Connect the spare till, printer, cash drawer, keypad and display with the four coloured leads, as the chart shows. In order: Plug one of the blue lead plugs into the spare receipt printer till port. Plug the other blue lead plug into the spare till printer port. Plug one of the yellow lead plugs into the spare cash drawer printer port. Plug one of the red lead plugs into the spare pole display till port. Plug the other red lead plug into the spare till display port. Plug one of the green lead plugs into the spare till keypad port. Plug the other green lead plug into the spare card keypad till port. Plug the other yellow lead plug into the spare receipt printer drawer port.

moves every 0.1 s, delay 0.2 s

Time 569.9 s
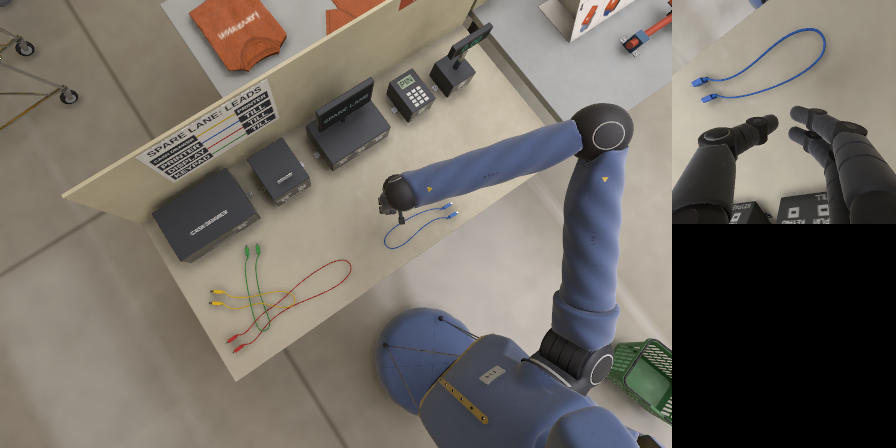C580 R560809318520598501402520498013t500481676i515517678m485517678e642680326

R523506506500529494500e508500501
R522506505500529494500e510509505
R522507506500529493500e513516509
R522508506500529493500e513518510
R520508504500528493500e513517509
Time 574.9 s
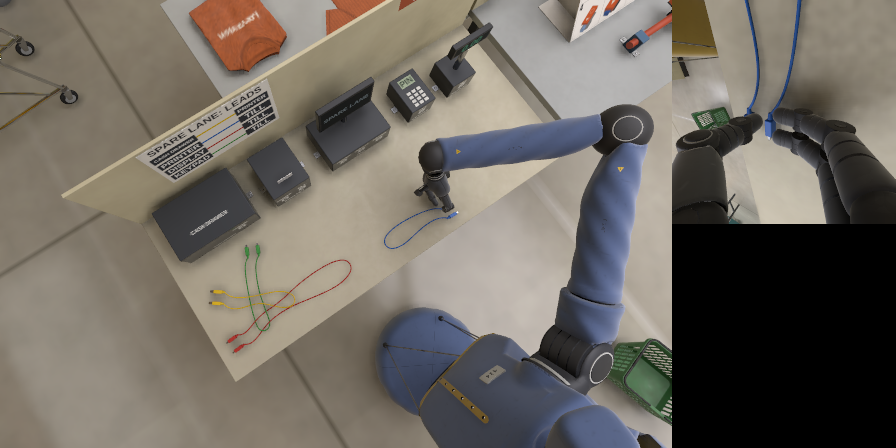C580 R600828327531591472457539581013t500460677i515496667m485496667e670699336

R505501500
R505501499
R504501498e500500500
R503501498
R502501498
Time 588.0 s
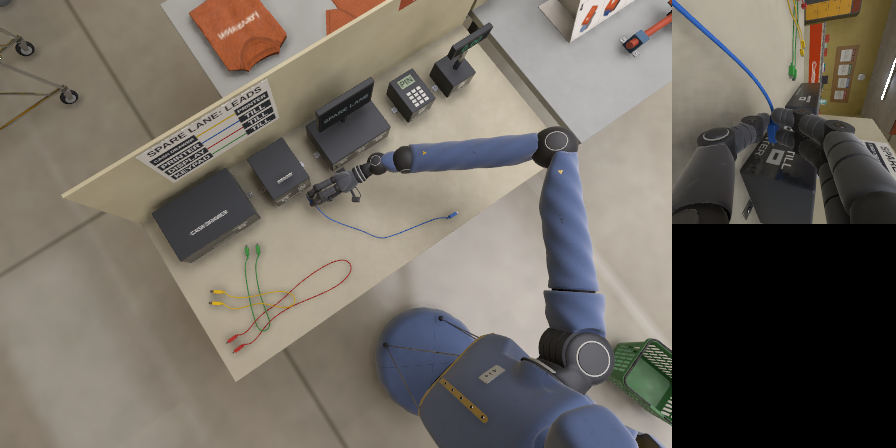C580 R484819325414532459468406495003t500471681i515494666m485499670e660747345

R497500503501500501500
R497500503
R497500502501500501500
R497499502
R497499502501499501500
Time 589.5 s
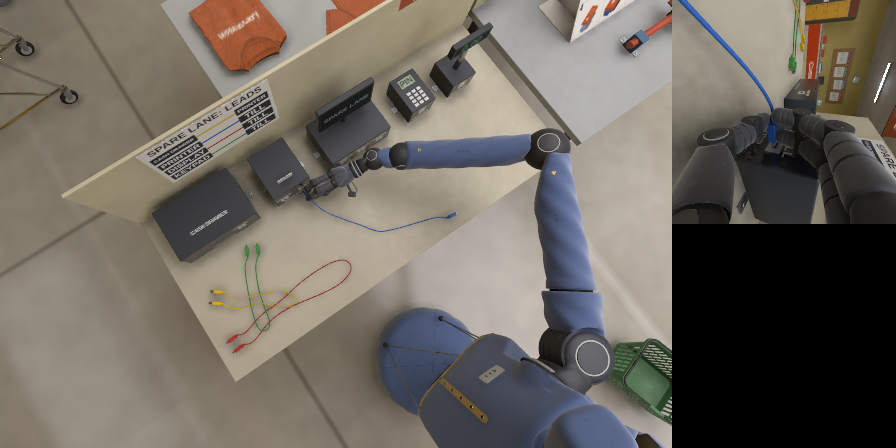C580 R481821331413529459472404492003t500471681i515494666m485499670e657750345

R498498502
hold
Ri500497496m500498498
Ri500497495m500496497
Rm500495496
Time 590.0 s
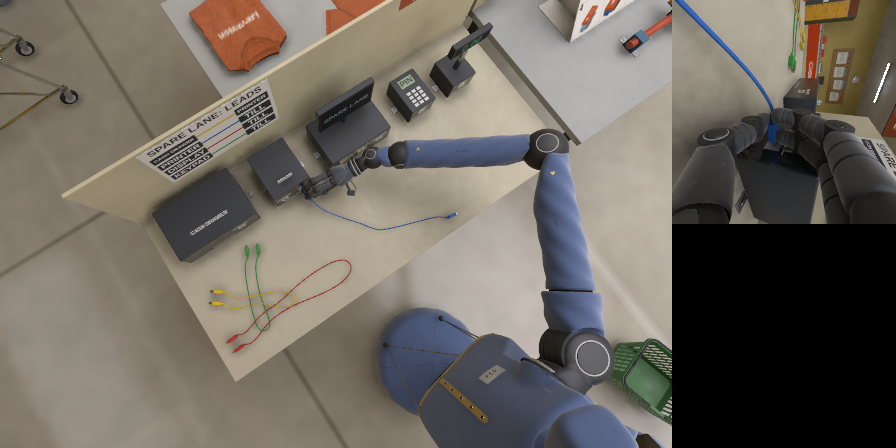C580 R480820332414529459472404492003t500471681i515494666m485499670e656750344

Ri500493493m500492494
Ri500489492m500490494
R498498502i500486491m500488493
R497498503
R497499505i500495499m500497500
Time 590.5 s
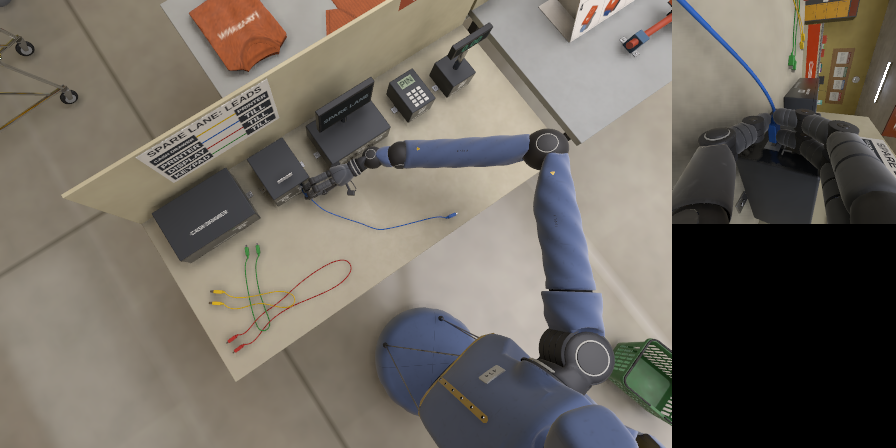C580 R480820332414529459472404492003t500473681i515496664m485500669e656750344

R496499506i500493499m500497500e495500500
R496499506i500491497m500495499
R496498504i500488495m500493498
R497498504i500487492m500491496
R496498504i500486490m500489494
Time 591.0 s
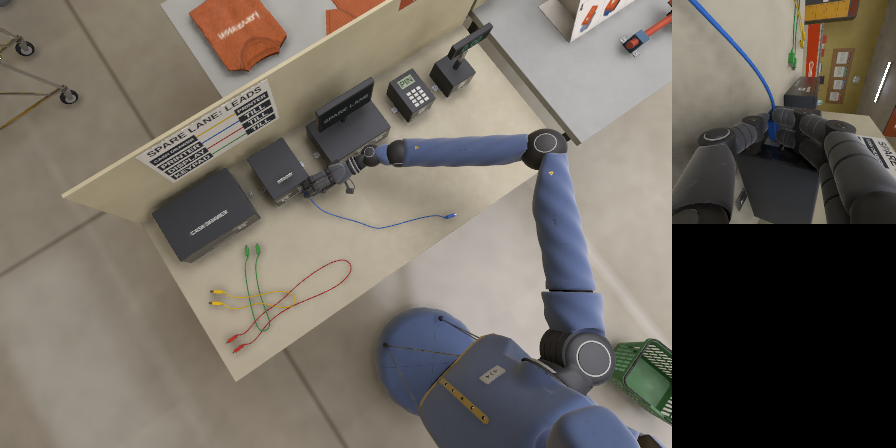C580 R479821333414529459472404492003t500472681i515495666m485500671e654750344

R496498505
R495499506
R495499507i500498495m500499498
R500499499i500500496m500499499
hold
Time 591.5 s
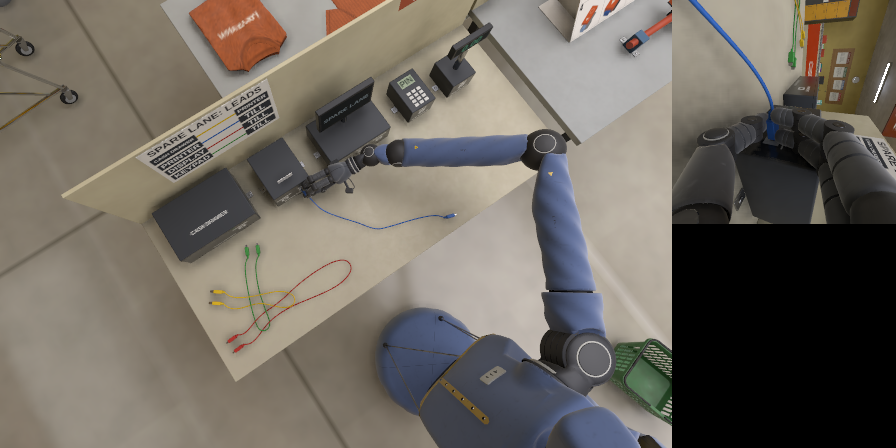C580 R479820334414529459472404492003t500471682i515493666m485499670e654750344

Ri500495494
Rt500512497i500490493
Ri500487493m500496498
hold
R500497499i500494499
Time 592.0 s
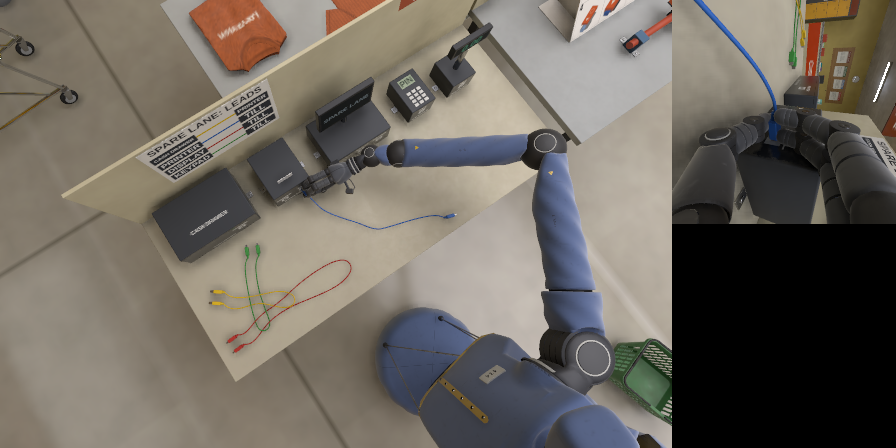C580 R479821334413529459472404491003t500473681i515497664m485501670e655750344

Ri500491497m500498499
R501498498i500489495
Ri500487493
Ri500486491m500499499
Ri500485489
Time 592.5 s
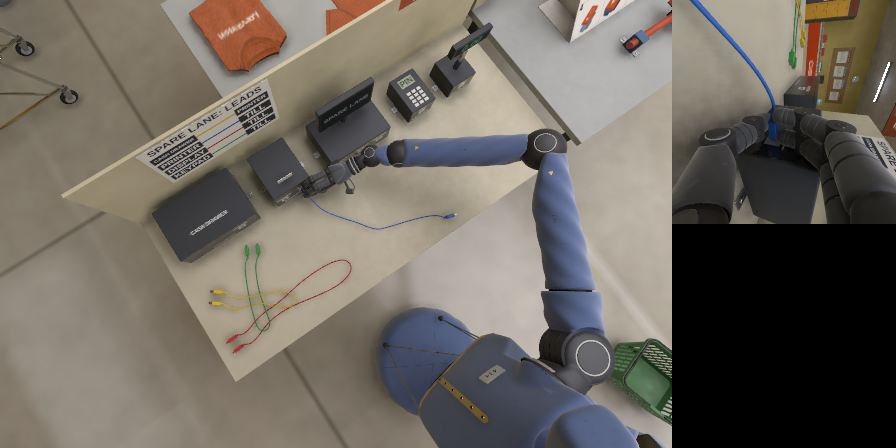C580 R479821333413529459472404492003t500472682i515495666m485501670e655750344

hold
hold
R500497499499500499500
R499497501
R499497502499500499500
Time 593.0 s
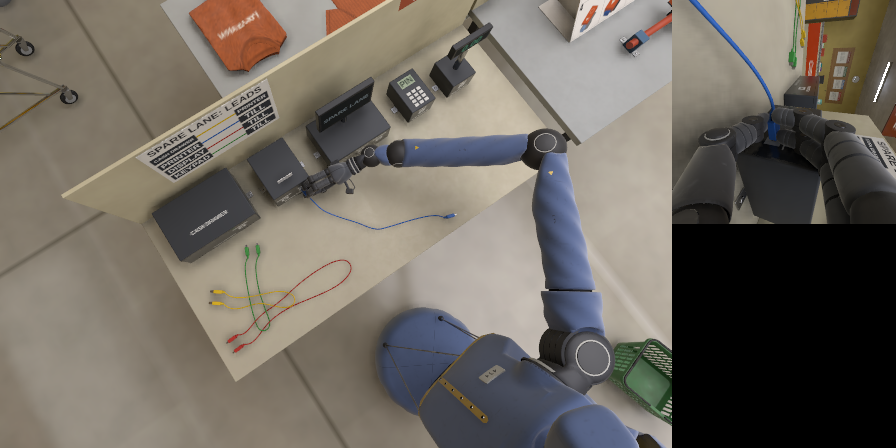C580 R479821334413529459472404492003t500472682i515495666m485501670e655750344

R498497503498500498500i500497497
R498498504i500496495
R497498505i500495494
R496498506i500492493
R496498507i500489491
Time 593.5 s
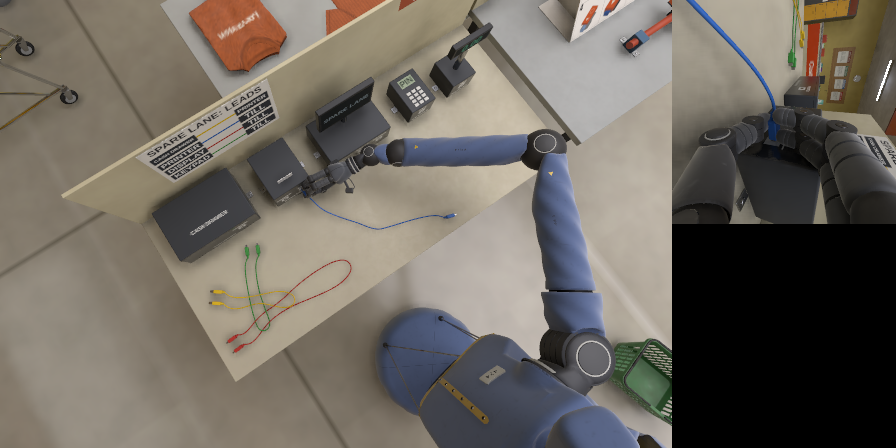C580 R479821334414529458471405493003t500473681i515496665m485501670e654750344

R495498508i500486490
R500499499500500500500
R500499500
R500498500i500495498
Ri500493498
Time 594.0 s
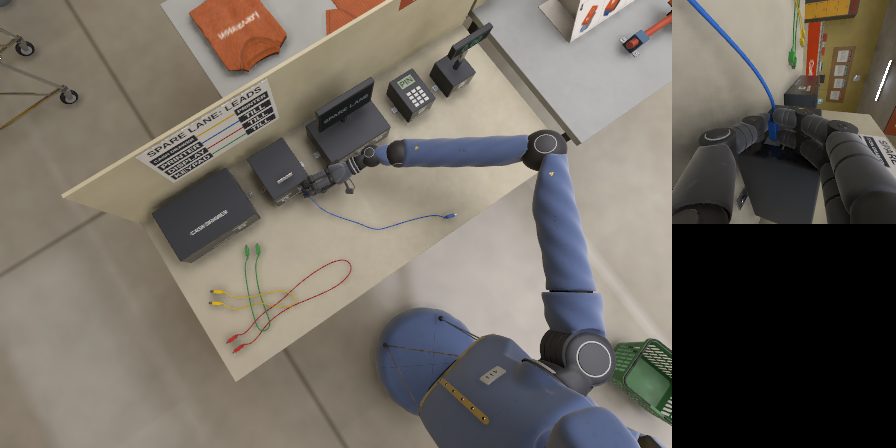C580 R479821334413529459472404493003t500473681i515496665m485501670e655751344

R499497500499500499500i500490496m500498499
Ri500488495
Ri500487492
R501497500i500486489
R501497500499500499500
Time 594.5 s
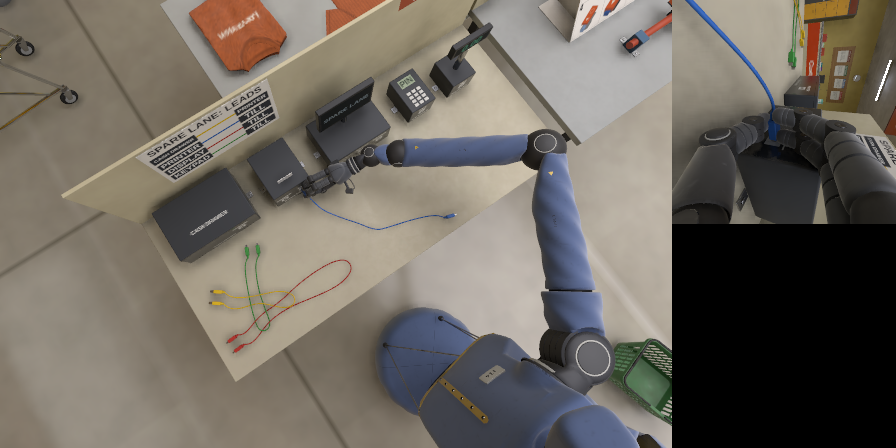C580 R479821333414529459471404493003t500472682i515495666m485501670e655751344

hold
R501498499i500497496
R501498499i500495494
hold
Ri500490492
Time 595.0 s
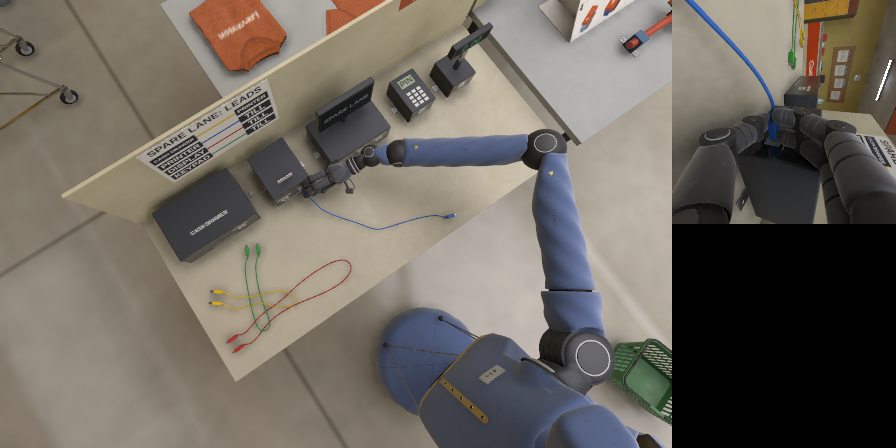C580 R479821333414529459471405494003t500473681i515496665m485501670e655750344

Ri500487490m500499499
R500497501i500486490
R499497503499500499500
R499497504498500499500
R499497505i500494498
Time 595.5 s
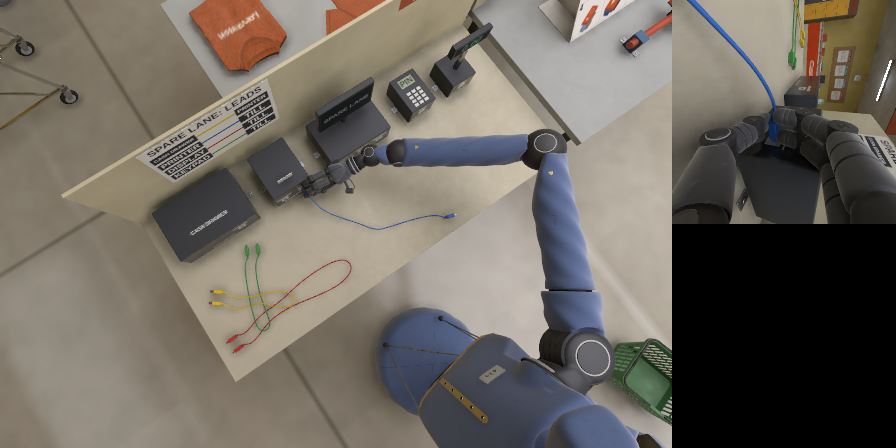C580 R479821333414529459470405494003t500473681i515496665m485501670e655750344

R498497506i500491497
R497497507i500489495
R497498508i500488494
R496498509i500486491
R495497510i500485489
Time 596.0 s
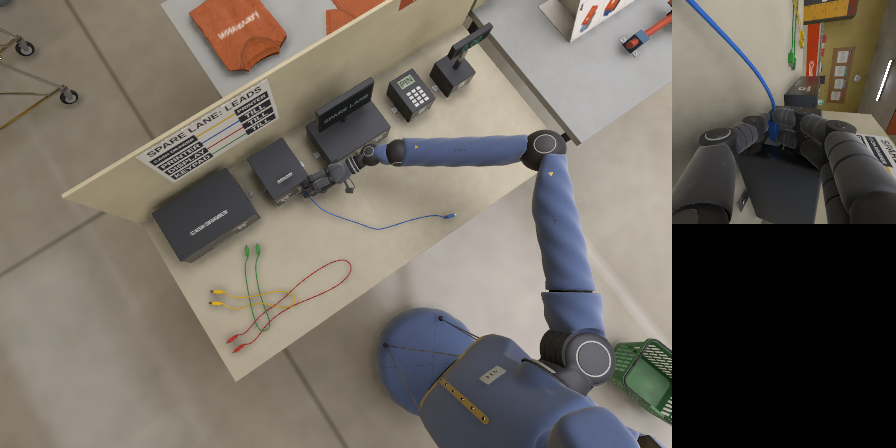C580 R479821334414529458470405494003t500473681i515495666m485501669e654751344

R500499499500500500500
hold
Ri500498497
Ri500497495m500498499
R499498500i500496494
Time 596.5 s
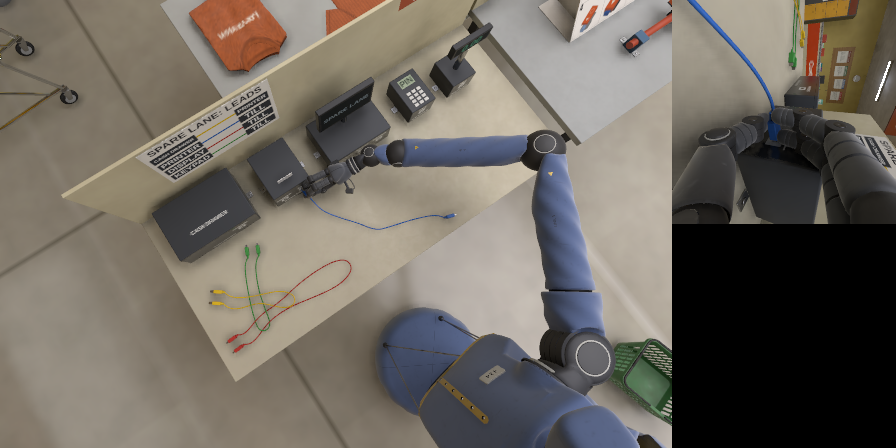C580 R479821333414529459471404493003t500472681i515494666m485502669e655751344

Ri500491492
Rt500511497i500487491
R500498500
R500498499
hold
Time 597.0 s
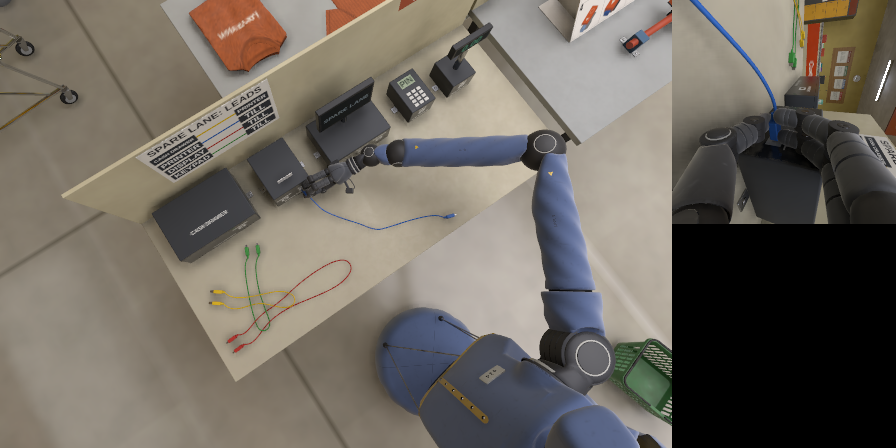C580 R479821333414529458471405494003t500474681i515497665m485502669e655751344

hold
R499498498500500499500
R498498498501500498500
R497498499502500497500
R496498500
R495498501
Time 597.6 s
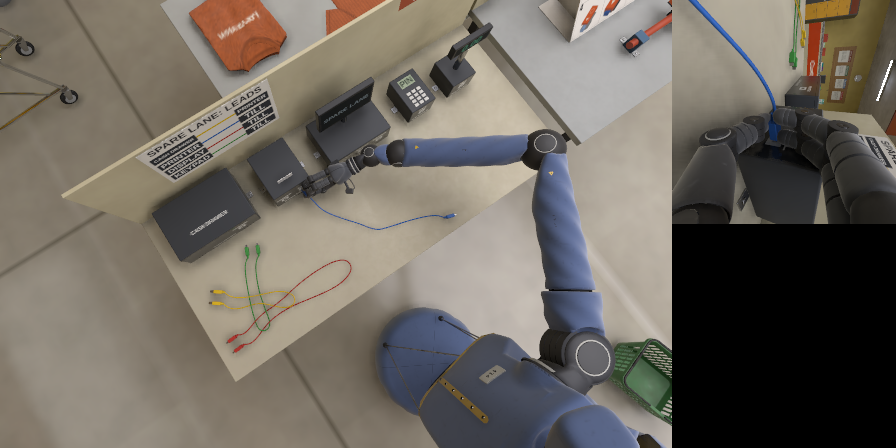C580 R479821333414530459470405493003t500474681i515496665m485502669e655751344

R495499502
R495499503
R495499504
R494499505
R493499506
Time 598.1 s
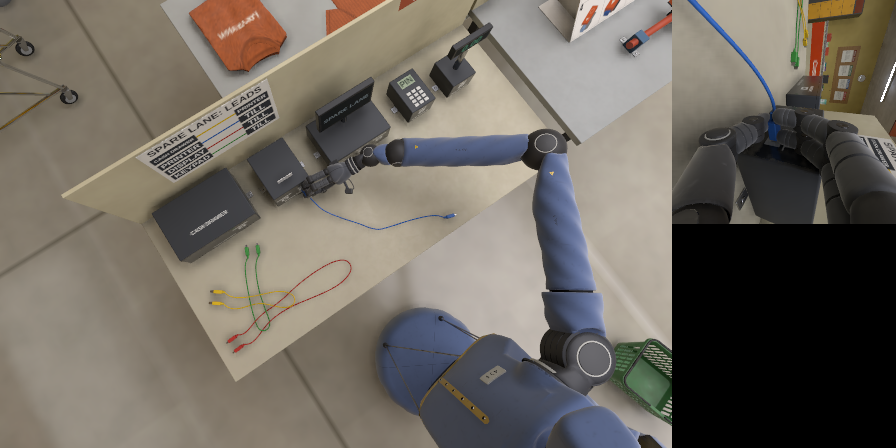C580 R479821333414532459469405492003t500473681i515496664m485501669e654750344

R493499507i500495499
R492499508i500493498
R499499499i500490497
Ri500488495
R498499499499499499500i500487492
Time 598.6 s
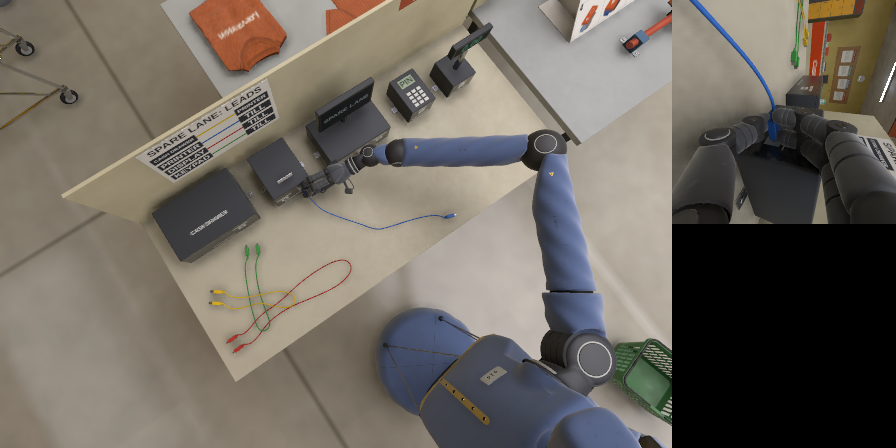C580 R478821333414532460469405491003t500473681i515495665m485501669e654750344

Ri500487490
hold
hold
R498498499499499499500
R499498498
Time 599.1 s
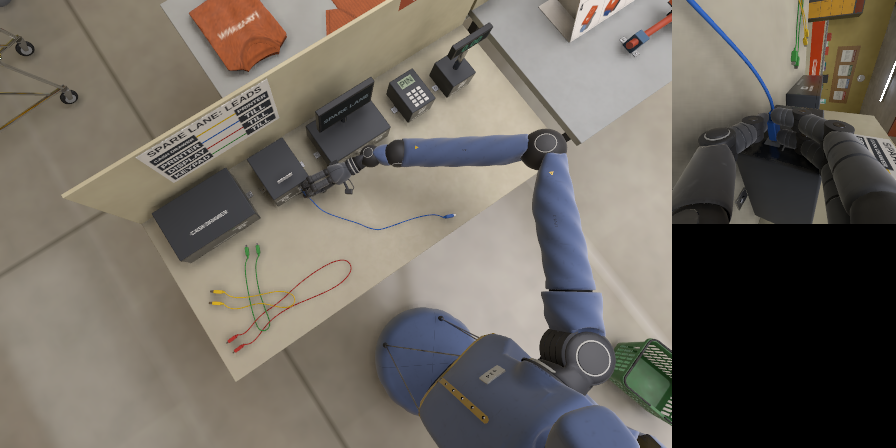C580 R478821333414532460469405491003t500472682i515494666m485501669e654750344

hold
R499499498
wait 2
Rt500486498i500511507m500509506
Rt500489497i500516508m500512506
Rt500490497i500517509m500515507
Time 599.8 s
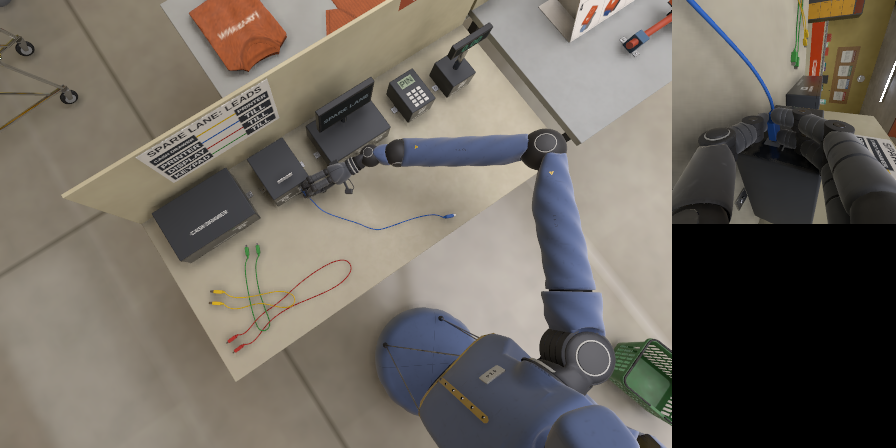C580 R478821333414532460469405491003t500472682i515494666m485501669e655750344

Rt500489499i500510506m500516506
Rt500492501i500502503m500513505
Rt500490503i500499503m500510505
Rt500493503m500504503
Rt500497503m500498502
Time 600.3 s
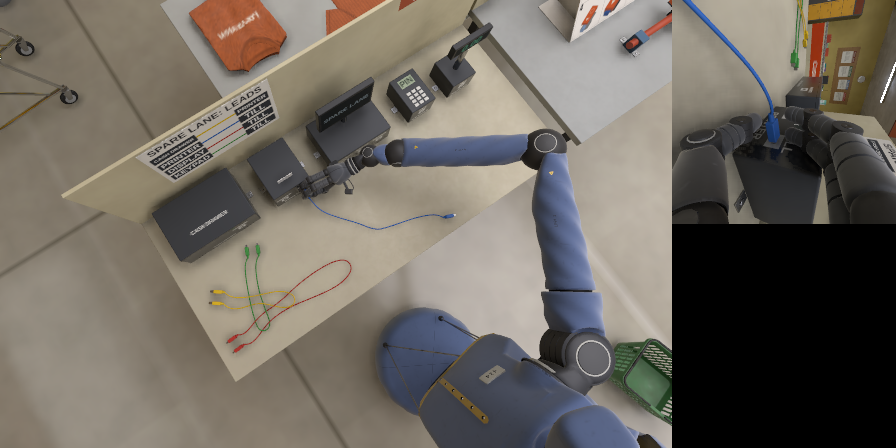C580 R478821333415532459469405491032t500457679i515510676m485513676e654750344

Rt500501502i500499500m500492499
Rt500506500m500488496
Rt500509498m500487494
Rt500504497m500490494
Rm500496496
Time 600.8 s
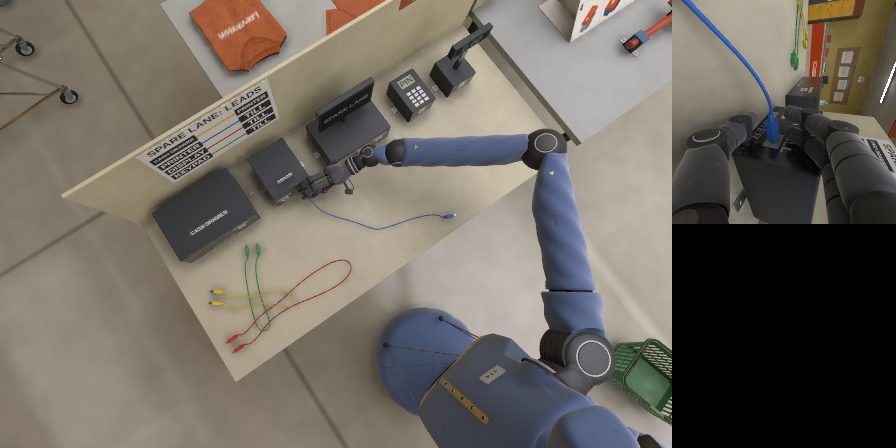C580 R478820333415532459469405491032t500455683i515508677m485511677e654750344

R501499499t500497499m500501497
R503499498t500498500m500507500
R503499497m500512503
R502498497m500516506
R501498497m500508505
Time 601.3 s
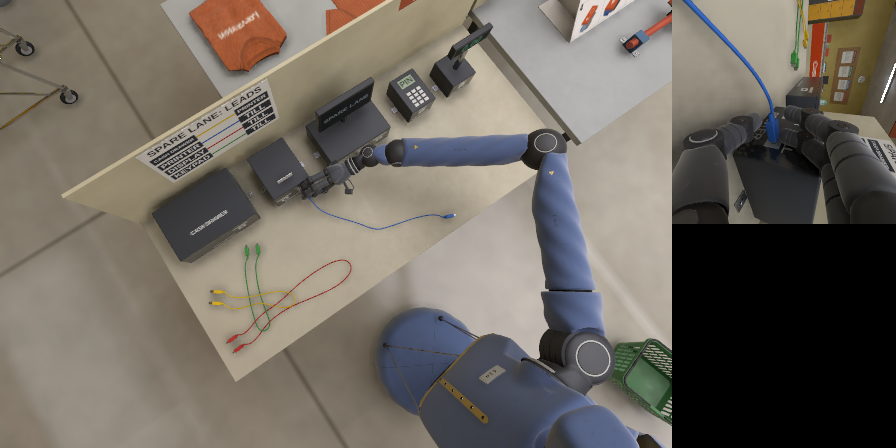C580 R479821333415532459469405491026t500458680i515508677m485505671e655750344

Rt500505498m500498502
Rt500507498m500492500
Rt500508497m500492499
Rt500515498i500493495m500488495
Rt500518498i500492494m500487493
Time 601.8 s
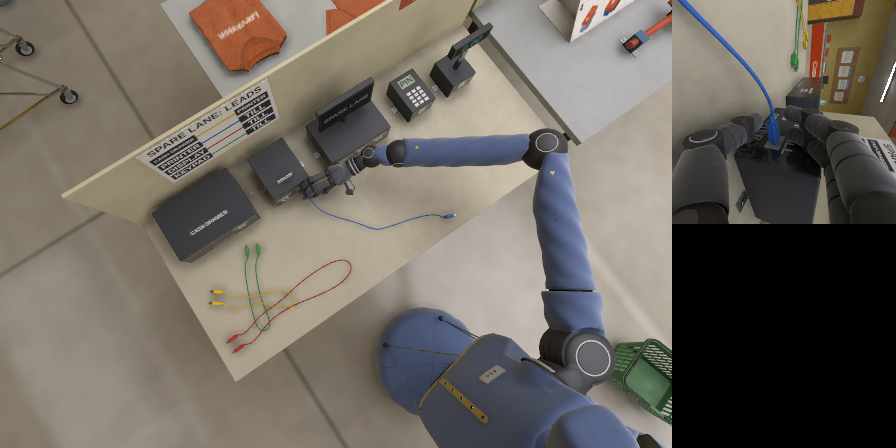C580 R479821332415532459469405492026t500462679i515508677m485514677e655750344

Rt500516499i500492495
Rt500516499i500494495m500490494
Rt500517498i500494495m500487492
Rt500520495i500493494
Rt500525491i500490493
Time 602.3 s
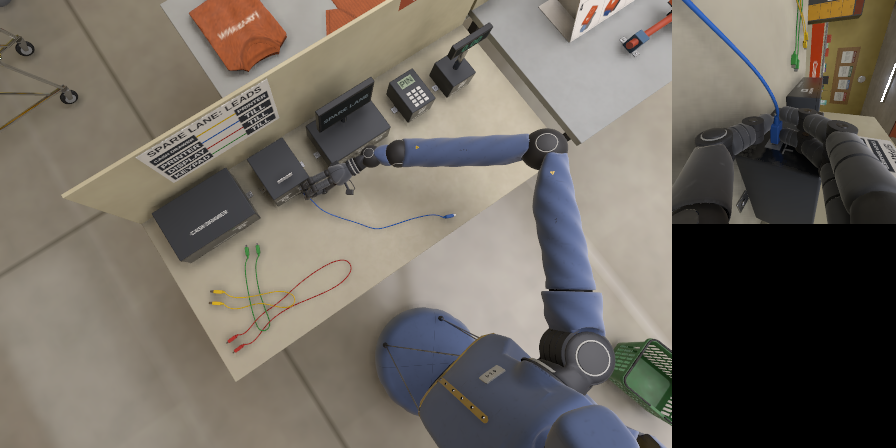C580 R479821332415532459469405492005t500475679i515502673m485504673e655750344

Rt500526489i500486491
Rt500525489i500484490
hold
hold
Rt500505497i500492495
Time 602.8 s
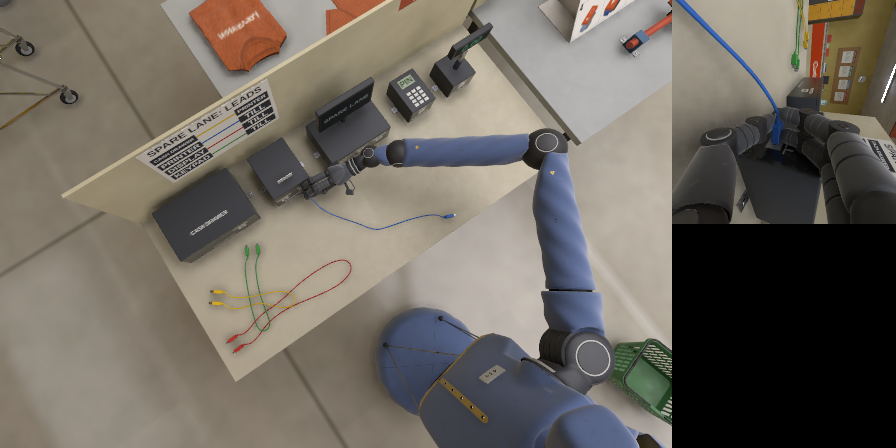C580 R479821332415532459468405492003t500478679i515502671m485505673e655750344

Rt500508494i500487491
R500497498t500510493i500484490
Rt500517492i500485490
R501498498t500525490i500485490
Rt500525491
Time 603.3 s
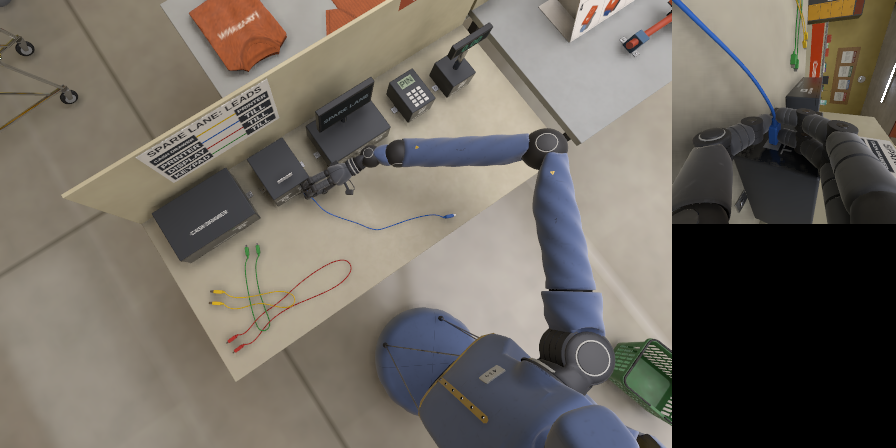C580 R479820332415532459469405492003t500474677i515498668m485501671e655750344

hold
hold
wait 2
R500498499501500501500
R499499500502500501500
R499499501502500502500t500510499i500498499
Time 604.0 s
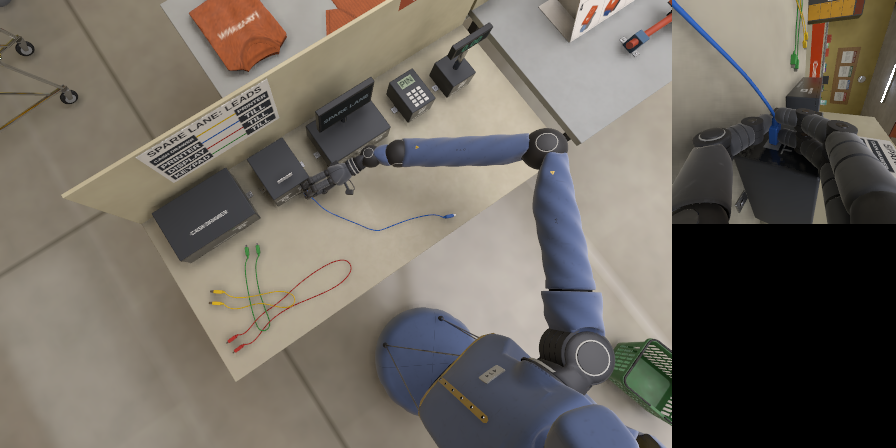C580 R479820332415532459469405491003t500475677i515498668m485502671e655750344

R498499502502500502500t500516498i500496499
R498498503i500494498
R497498504t500520495i500491496
R496498505t500525491i500488493
R496498505t500527488i500485491
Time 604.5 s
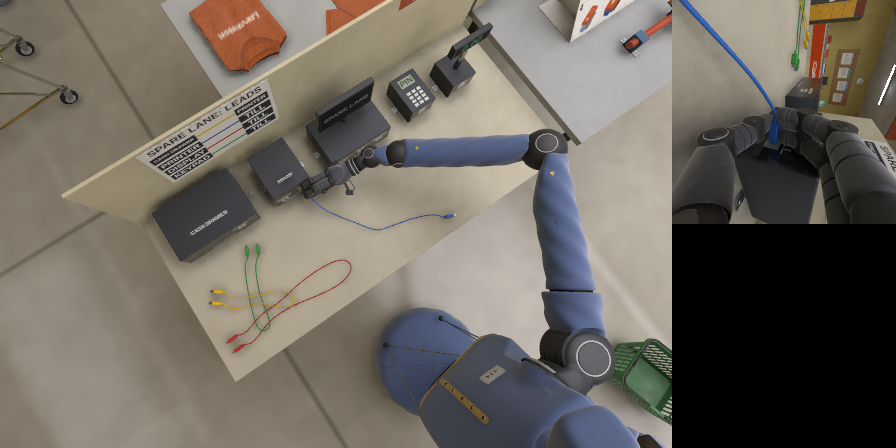C580 R479821332414532459470405489003t500475680i515500669m485502671e655750344

R496498505
R496498506
R496498507t500509496i500496497
R500499499500500500500t500514494i500493496
R501499499501500500500t500520491i500491493
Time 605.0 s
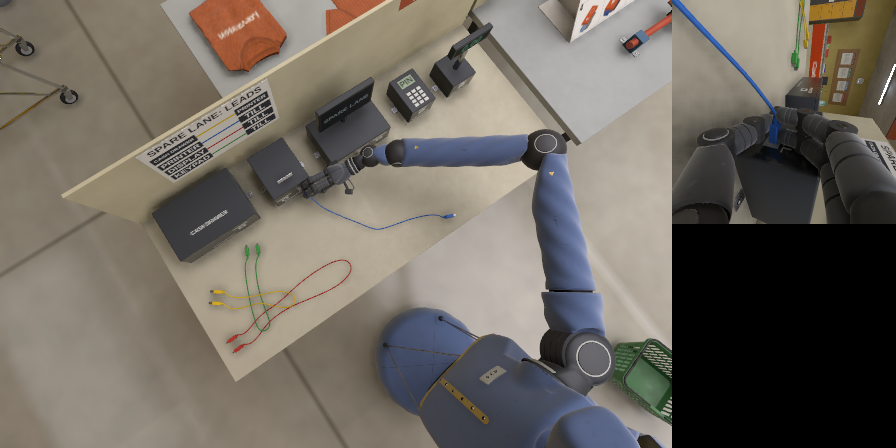C580 R478821333414532459470405489003t500475679i515499669m485502670e654750344

Rt500525490i500488492
Rt500527489i500486490
Rt500527488i500485490
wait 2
R501498500501500501500
R501498499
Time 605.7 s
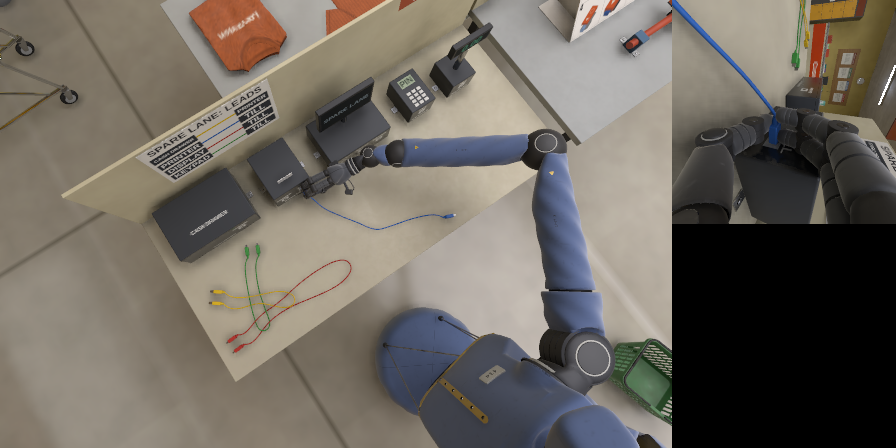C580 R478821333414532459470405489003t500475678i515499668m485502670e655750344

R501498499500500500500
hold
hold
Rt500486499i500509506m500508505
Ri500512507m500510506
Rt500487498i500515507m500512506
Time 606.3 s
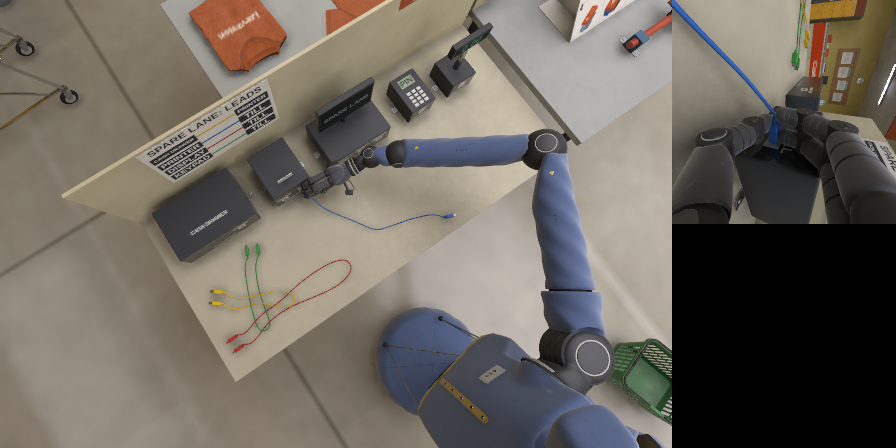C580 R479821333414531460471405488002t500475678i515499668m485502670e655750344

Rt500491499i500508505m500506504
R500499498t500501500i500501503m500499501
Rt500507501i500497502m500496500
Rt500513501i500497500m500496499
hold
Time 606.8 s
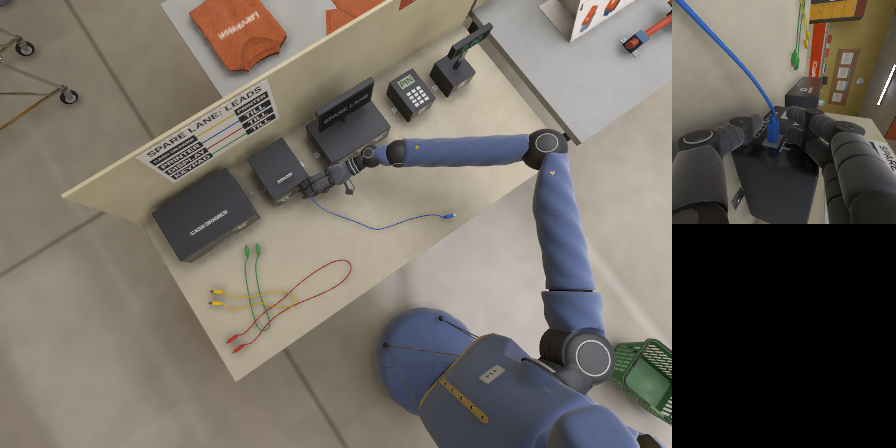C580 R479820333414532460471405488029t500461676i515512676m485512677e655750344

Rt500502500i500499500
Rt500496499i500499500
Rt500492498
Rt500494499
Rt500499500
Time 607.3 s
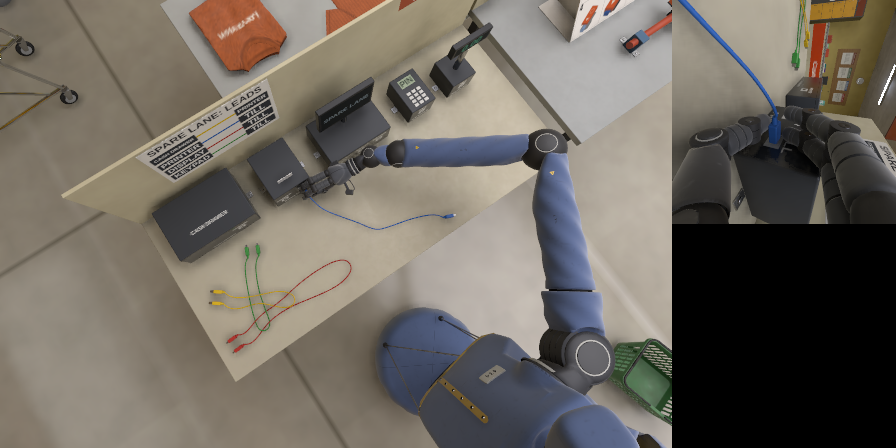C580 R479821333414531460471405488016t500470677i515509677m485509676e655750344

Rt500502500
R500499499t500504501
R500500499t500502500
hold
hold
hold
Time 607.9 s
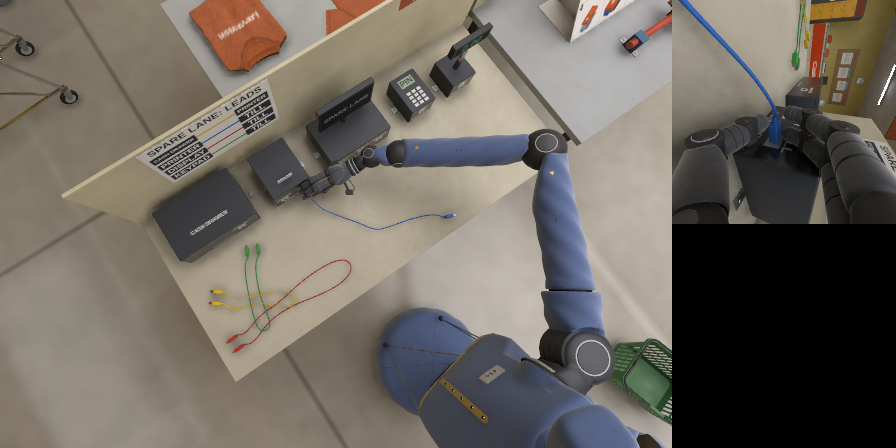C580 R479821333414531460471405488018t500468677i515509677m485509676e655751344

R501498499504500495500
R502497499507500490500t500499500
R503495498511500485500
R504495499514500480500e477446495
R504491499515500478500e469438491
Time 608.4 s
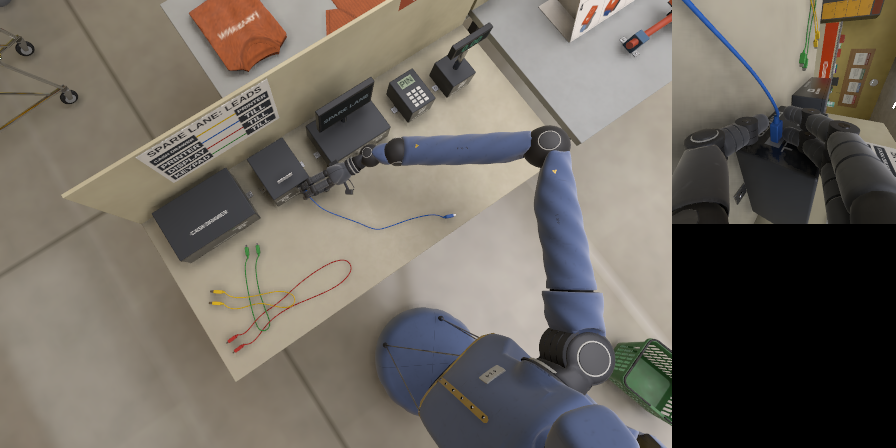C580 R480821333418542462462409482018t500468676i515508677m485509676e654745344

R505488499515500478500
R507480497511501483500t500501500
R510471494506503489500
R521467491504506491500e507465492
R532468488504510491500e517464492
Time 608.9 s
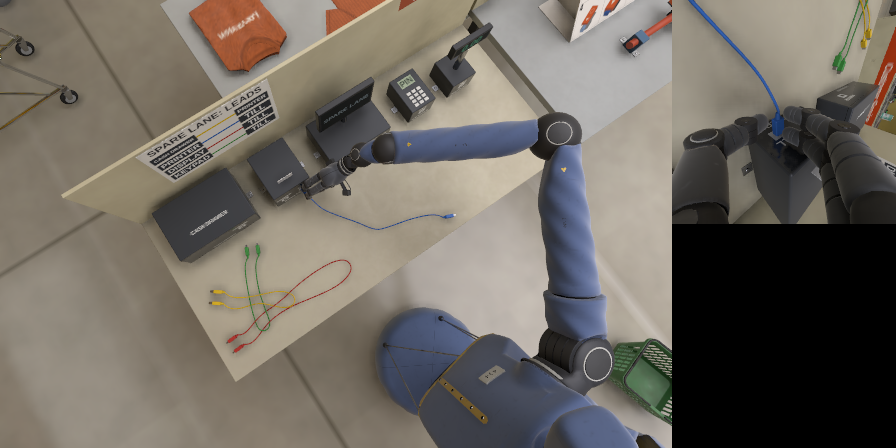C580 R483816333436573476435432466018t500468676i515508677m485509676e643717340

R545479488505515488500e522467492
R555493489505518486500e520472492
R559502490504521484500e514474491
R560505491504523482500e504474490
R558506491502524481500e495474489
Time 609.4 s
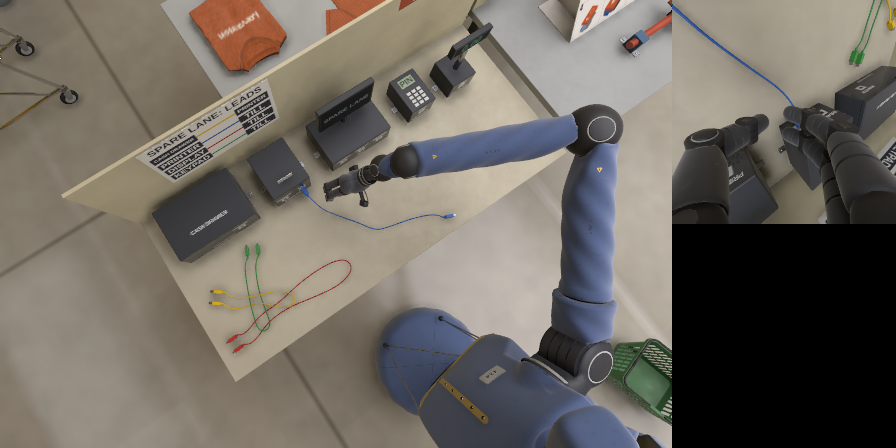C580 R506806328449586496416449480017t500468676i515508677m485508676e653700336

R556505492501524481500e489476489
R554505492500524481500e485480490
R553505493498525481500e485484492
R554505493496525481500e485489493
R554505494495525481500e490494496
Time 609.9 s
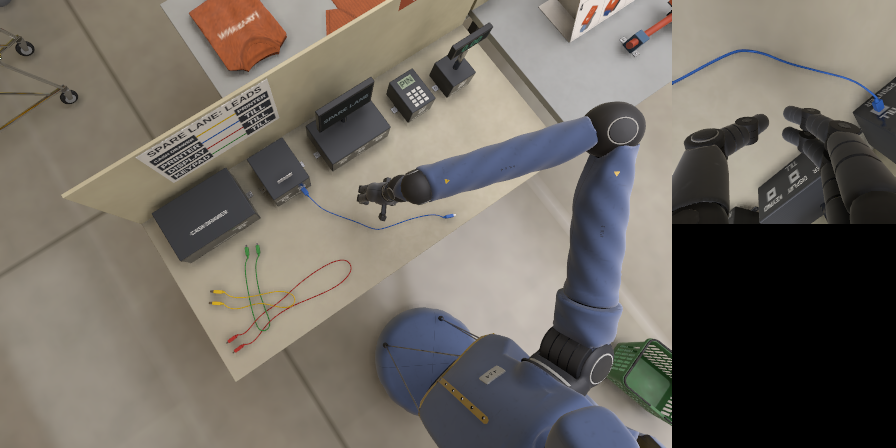C580 R538810324481597513405478520017t500468676i515508677m485508676e654687331

R555506494493525482500e497501500
R556506494492525483500e504505503
R558506494490524484500e513509505
R560507494489524485500e521513507
R561508494490522487500
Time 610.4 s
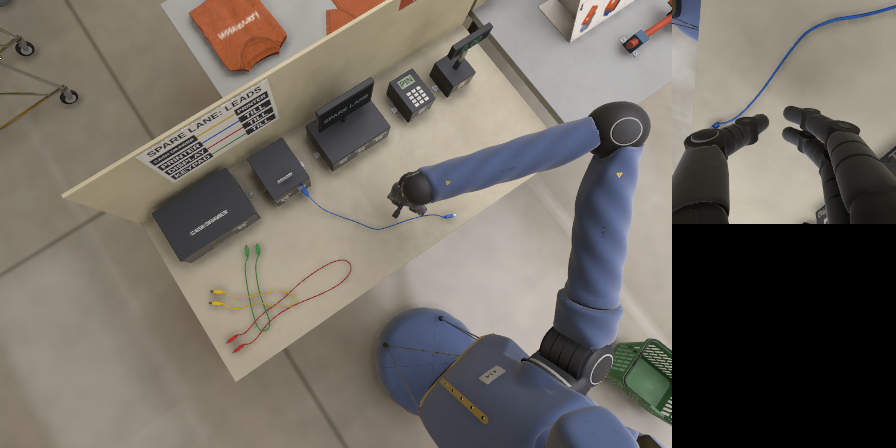C580 R569813321515599502422510562017t500468676i515508677m485508676e654684330

R559509494490520489500
R551515495491516491500
R540520496493512493500e524521507
R523521496495508496500e510516505
R508517497497504498500e501513505
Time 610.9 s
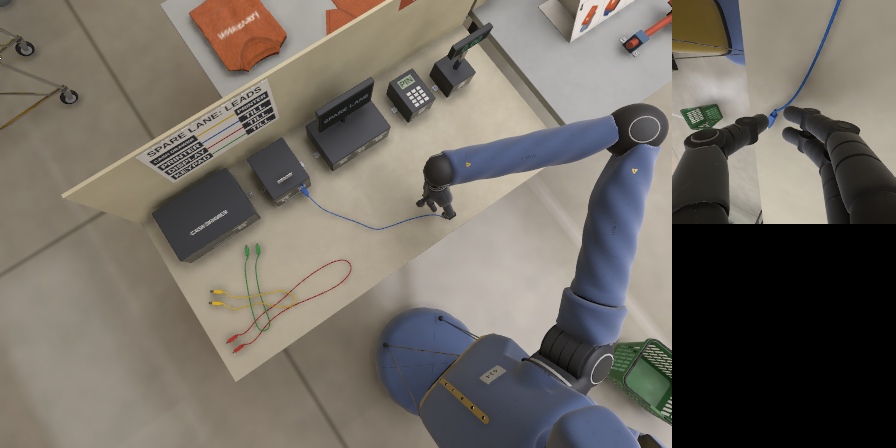C580 R599820318529593477452535581017t500468676i515508677m485508676e672693333

R501509498
R500503499
hold
hold
Rt500486500i500492494m500490494
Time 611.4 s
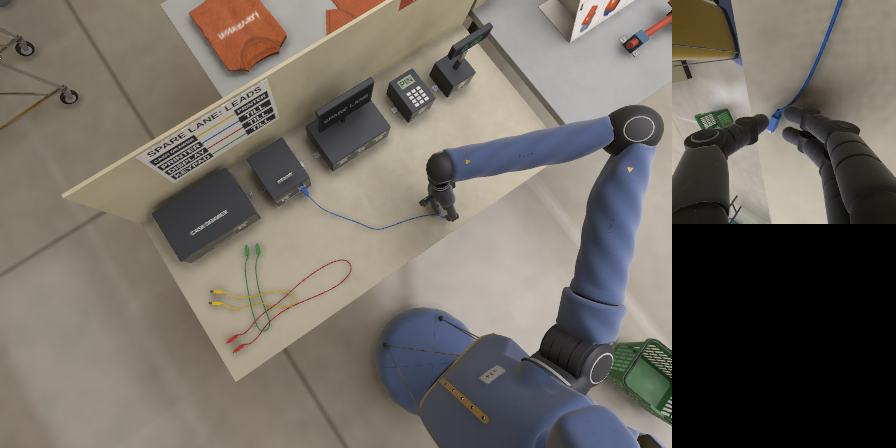C580 R603826318530591472457539582017t500468676i515508677m485508676e675698335

Ri500491494
Rt500488500i500491494m500491494
Ri500494495m500495495
Ri500496496
Rm500498498
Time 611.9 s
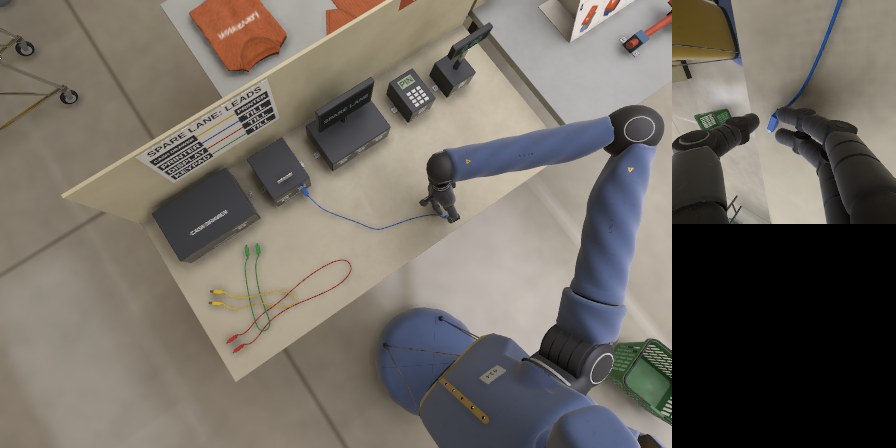C580 R603826318530591472457539582021t500455676i515499670m485499670e675698335

hold
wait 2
R498498501500505499500
R495498503500510499500
R495498503500513500500
R496498502500514500500
